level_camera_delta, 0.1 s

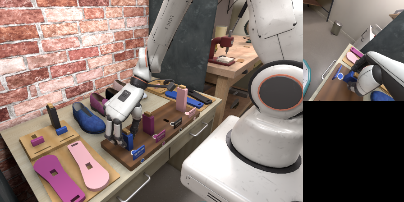R -91 430 505, -3 100 4, -71 1 -71, 23, tips 21 42 177, 33 87 179, 9 88 177, -14 61 79, -31 60 72. Base. Camera 495, 0 48 88, 100 0 0

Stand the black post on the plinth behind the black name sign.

R500483500500500500518t500490500i500513499m500512500r500499505l500498504 B500500500
